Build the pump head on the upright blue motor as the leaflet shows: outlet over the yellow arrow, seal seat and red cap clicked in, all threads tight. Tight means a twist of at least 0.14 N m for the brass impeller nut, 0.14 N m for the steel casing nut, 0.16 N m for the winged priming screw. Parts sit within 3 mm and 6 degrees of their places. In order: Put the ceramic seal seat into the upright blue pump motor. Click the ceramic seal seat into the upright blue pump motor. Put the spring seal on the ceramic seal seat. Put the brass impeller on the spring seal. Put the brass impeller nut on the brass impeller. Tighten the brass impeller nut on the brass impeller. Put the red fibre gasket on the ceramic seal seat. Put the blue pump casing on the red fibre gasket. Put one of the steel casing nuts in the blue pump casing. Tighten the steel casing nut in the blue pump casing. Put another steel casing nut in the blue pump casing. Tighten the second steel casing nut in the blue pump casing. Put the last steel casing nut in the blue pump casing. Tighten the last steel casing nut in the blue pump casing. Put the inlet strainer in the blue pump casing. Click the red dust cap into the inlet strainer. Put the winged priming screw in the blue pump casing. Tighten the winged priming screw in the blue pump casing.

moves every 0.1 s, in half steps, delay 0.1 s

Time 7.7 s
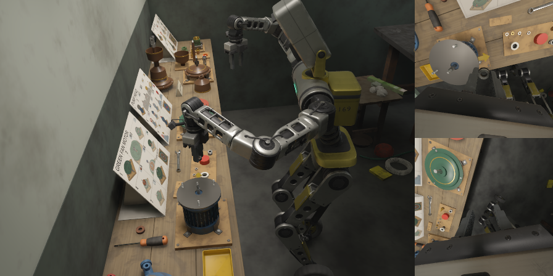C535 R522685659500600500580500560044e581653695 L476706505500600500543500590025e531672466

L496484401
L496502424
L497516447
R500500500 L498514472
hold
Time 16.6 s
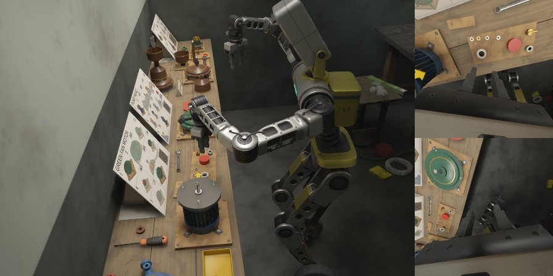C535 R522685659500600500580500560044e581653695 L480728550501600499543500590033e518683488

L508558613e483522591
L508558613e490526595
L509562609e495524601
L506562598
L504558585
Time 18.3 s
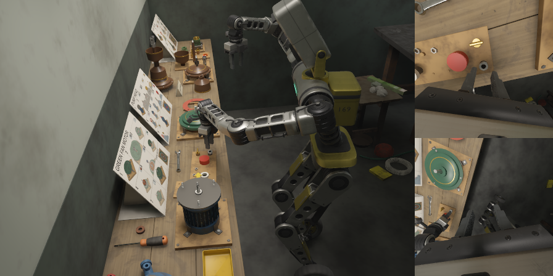C535 R522685659500600500580500560044e581653695 L483757593500600500543500590033e518695530

L500534500
L500520500
L500510500
hold
L498500499
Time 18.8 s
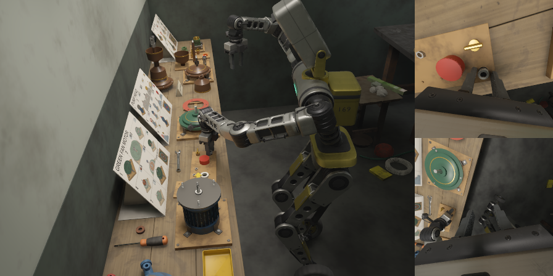C535 R522685659500600500580500560044e581653695 L483766593500600500543500590033e519699532

L500500500500500500467
hold
hold
hold
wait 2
L498482499
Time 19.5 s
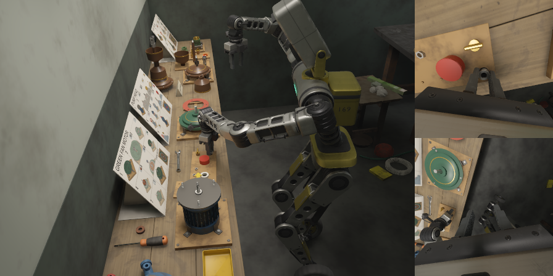C535 R522685659500600500580500560044e581653695 L483766593500600500543500590022e519699531

L498462499
L499436496
L501414490e482456476
L497396474e480446463
L497388455e482448449
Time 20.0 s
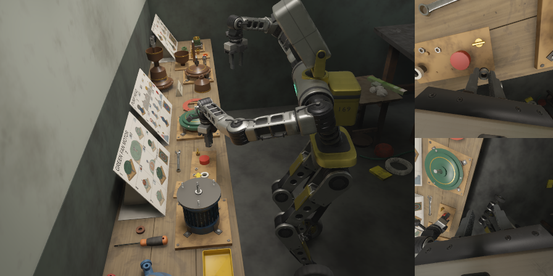C535 R522685659500600500580500560044e581653695 L483750591500600500543500590022e517693528

L496392436e487454433
L496400422e491458424
L494412408e497464418
L493422398e502464417
L492434389e510468411
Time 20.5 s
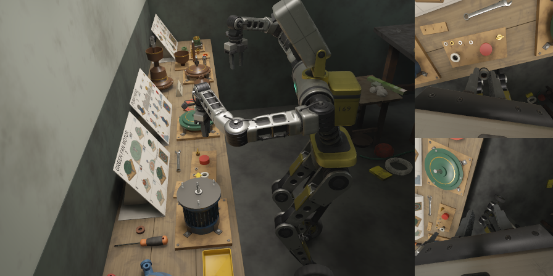C535 R522685659500600500580500560044e581652695 L482723571500600500543500590022e513681510

L491442384e518460405
L492452381e526464407
L492458379e533474412
L491466376e541472412
L490472374e546474418
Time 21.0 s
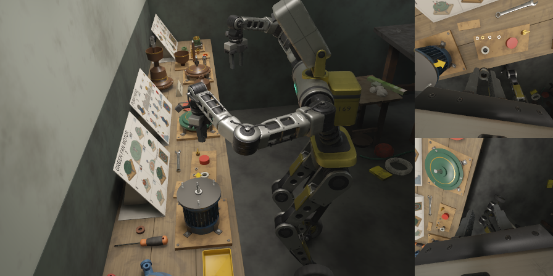C535 R522685659500600500580500560044e581652695 L479710540500600500543500590022e519672485

L490478372e547484426
L492484372e547494435
L490490372e549498440
L490496374
L491504383
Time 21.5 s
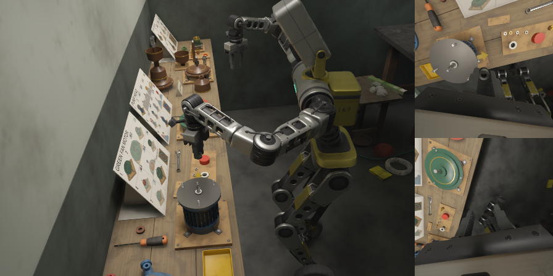C535 R522685659500600500580500560044e581653695 L477705506500600500543500590022e532669466

L493512398
L494520421
L495524446
L497516474
L498506491
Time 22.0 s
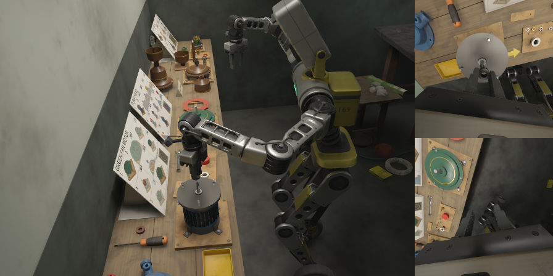C535 R522685659500600500580500560044e581653695 L475709484501600500543500590022e540671458

hold
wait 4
L502510501
L502520501
L501524498500498500500
L500522500
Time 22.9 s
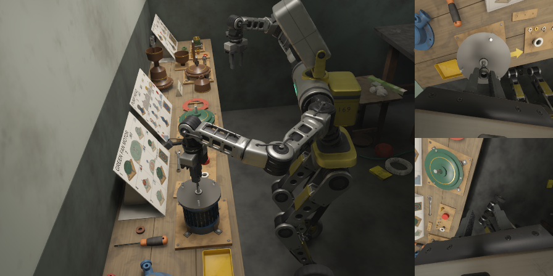C535 R522685659500600500580500560044e581653695 L475712484500600500543500590022e540672457

L500518500
L500514500
hold
hold
L500500500
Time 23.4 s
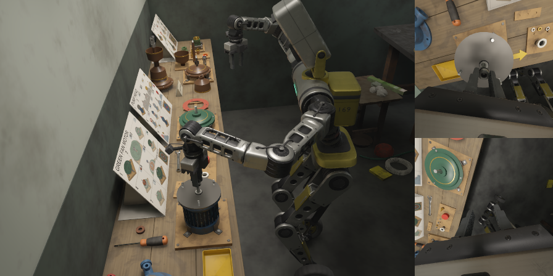C535 R522685659500600500580500560044e581653695 L475716483500600500542500591022e541674457

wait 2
L500504500
L500510500
L500512500
L500512500
L500512500
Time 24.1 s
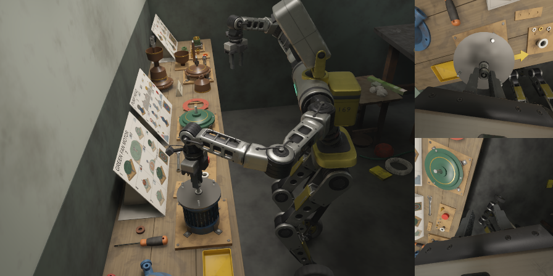C535 R522685659500600500580500560044e581653695 L475718483500600500542500591022e541674456

L500512500
L500512500
L500510500
L500510500
L500512500501500498500
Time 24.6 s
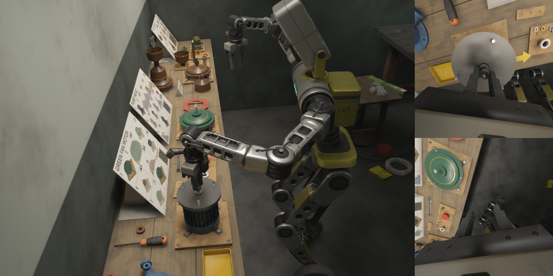C535 R522685659500600500580500560044e581653695 L475721484500600500542500591022e541675456

L500514500
L500512500501500498500
L500510500
L500510500
hold
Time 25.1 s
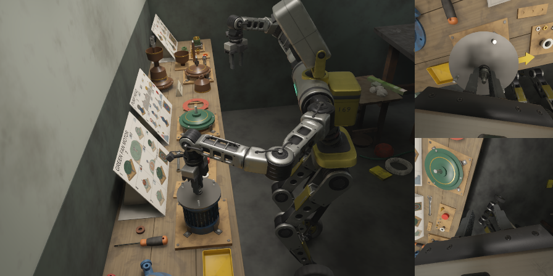C535 R522685659500600500580500560044e581653695 L475724483502600500542499591022e541676456

L500502500
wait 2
L500500500501500498510
hold
L500500500500500500500
hold
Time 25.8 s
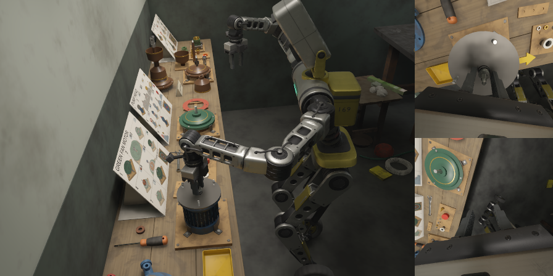C535 R522685659500600500580500560044e581653695 L475724483502600500542499591032e541677457

hold
hold
L500486500
L500468500
L500454500
L503446503500500500510
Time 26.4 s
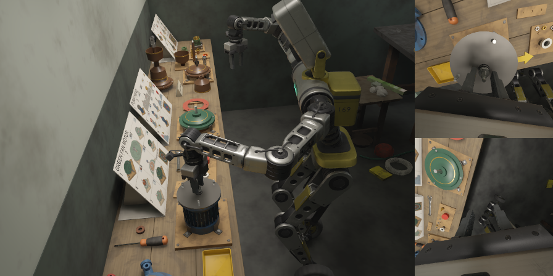C535 R522685659500600500580500560044e581653695 L475721483502600500542499591032e541676457

L512440514500492500500
L524436530500482500500
L541436550500474500500
L554438564500472500500e507474496
L560444572500470500500e504466499
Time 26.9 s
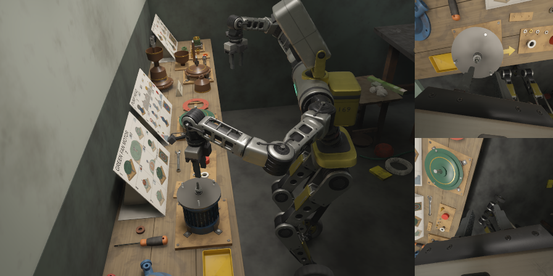C535 R522685659500600500580500560044e581653695 L480705490501600501532499595042e541671457

L561448575500470500500e501458504
L558456570500472500500e500460506
L553464562500476500500e500462508
L541474550501482498500e500466508
L531480536501486498500
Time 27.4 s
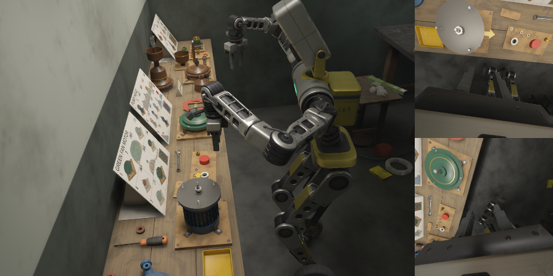C535 R522685659500600500580500560044e581653695 L496692508500600500507500600042e541661458

L516490522
L506498508
hold
hold
hold
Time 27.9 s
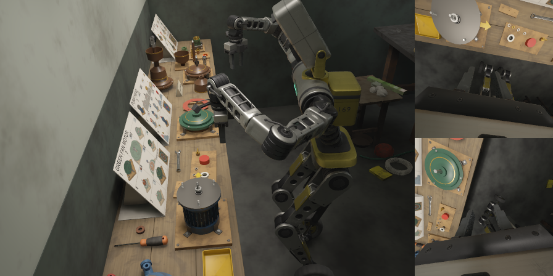C535 R522685659500600500580500560044e581653695 L500690513501600500500500600042e541658459

B500500495
B500500488
B500500478
B500500469
R502500501 L499500502 B500500460
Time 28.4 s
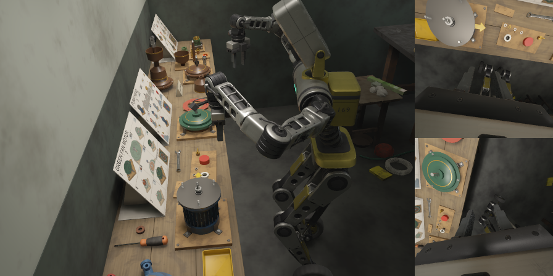C535 R527685662500600500583500556044e585653696 L497690518501600500505500600042e537658461

B500500453
B500500446
R501500502 B500500439
L499500502 B500500433
B500500428
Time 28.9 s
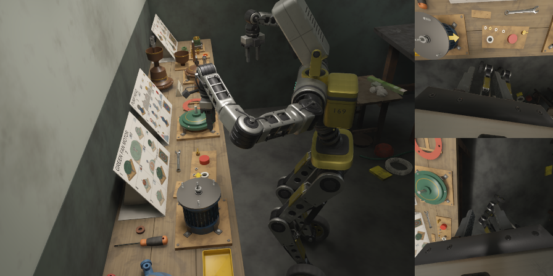C535 R547685676500600500592500538044e609653697 L489690540501600500525500597042e519658475

B500500424
B500500420
B500500418
B500500417
B500500418
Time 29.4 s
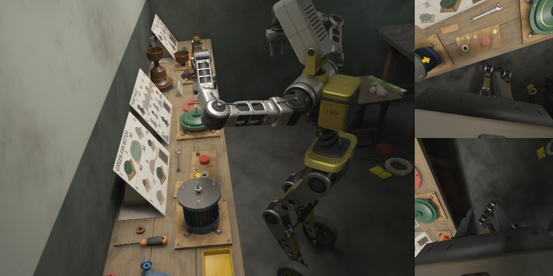C535 R580685688500600500599500510044e645653691 L486690575501600500552500586042e495658504

B500500419
B500500420
B500500423
B500500427
B500500432
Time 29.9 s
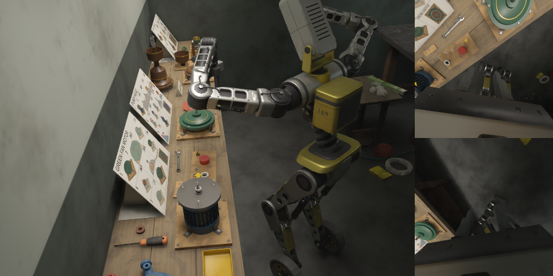C535 R617685690500600500598500480044e680653673 L493690610501600499574500567042e481658539

B500500438
B500500445
B500500452
R498500499 B500500460
L499500498 B500500468
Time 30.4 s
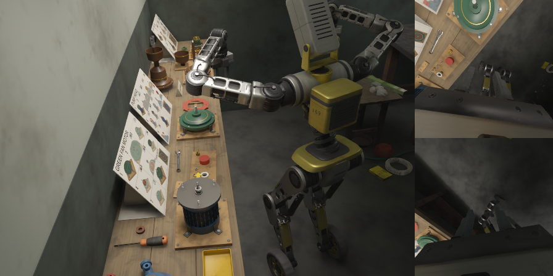C535 R642685685500600500592500460044e701653654 L504690632500600499587500550042e477658568

B500500477
B500500486
R498500501 B501500494
L498500499 B505500498
L498500499 B513500499
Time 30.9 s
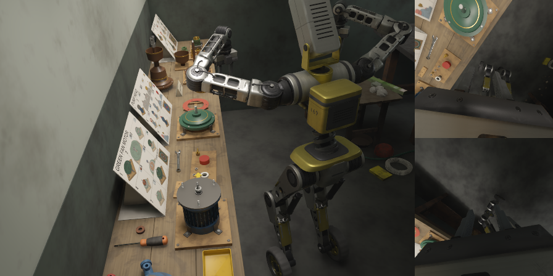C535 R648685683500600500589500455044e707653647 L508690638500600499590500544042e478658577

B522500498
B531500496
B539500495
B547500494
B553499493
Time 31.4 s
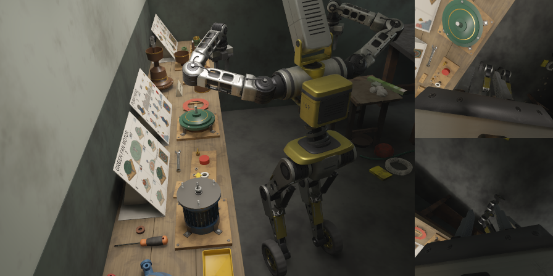C535 R644685696500600500589500454044e703653658 L503689653500600500590500543042e473658590

B559499492
B563500492
B567500492
B569499492
B571499491
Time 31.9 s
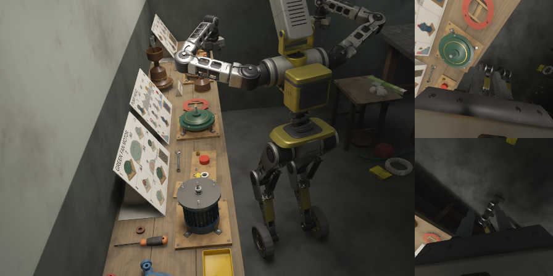C535 R636685726500600500587500451044e694653685 L494690687500600499591500540042e462658624

B571499491
B570500491
B567500492
B564500492
B560499492
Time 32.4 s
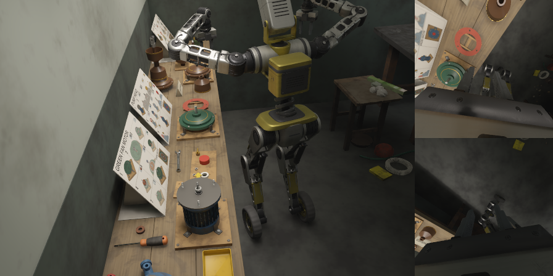C535 R628685761500600500586500448044e684653717 L484690726500600499593500537042e451658664

B555499493
B548500494
B541500495
B533500496
B525500497
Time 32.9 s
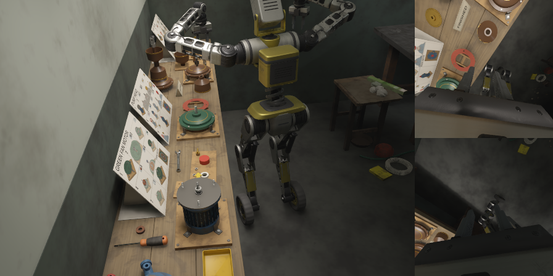C535 R623685785500600500584500446044e678653741 L479690754500600499594500535042e443658694

B517500498
hold
hold
hold
hold
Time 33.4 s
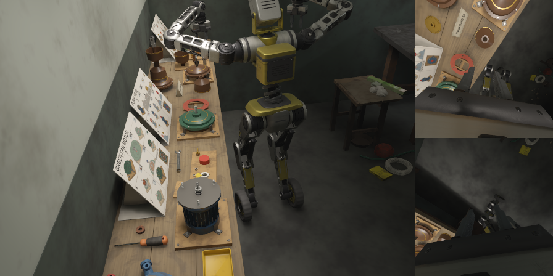C535 R622685790500600500584500446044e676653748 L478689759500600499594500535042e441658702

hold
hold
hold
L494520486500490500500
L483544472500478500500
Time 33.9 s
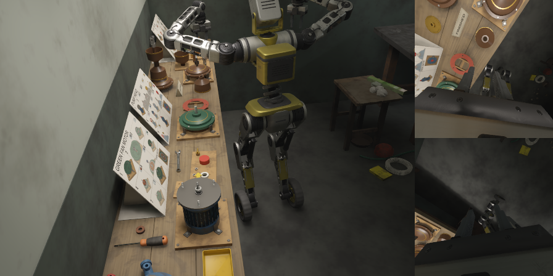C535 R622685790500600500584500446044e676653748 L477690759500600499594500535042e441658702

L457566468500468500500
L433578474500462500500
L416584479500458500500
L411582484500456500500
L408582485500456500500
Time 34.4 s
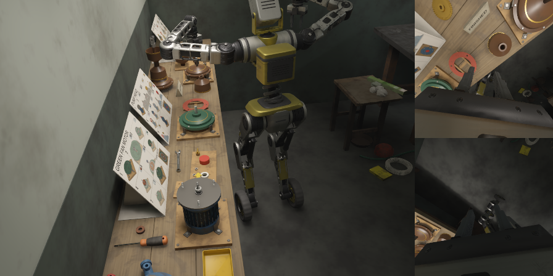C535 R622685790500600500584500446044e676653748 L462709752501600500577500564042e436667688

L406580486500458500500
L405580488499458502500
L404578492501456502500
L404578492502456501500
L404578492502458501500
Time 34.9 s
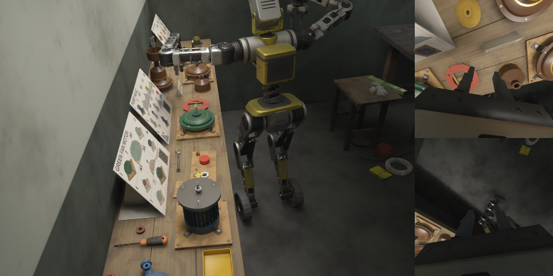C535 R622685790500600500584500446044e676653748 L437731749501600500545500589042e435673678

L404578494499458502500e499508510
L406576495499458502500e499508523
L411568496502460501500e500508529
L420560497502464501500e502516534
L434548499501470502500
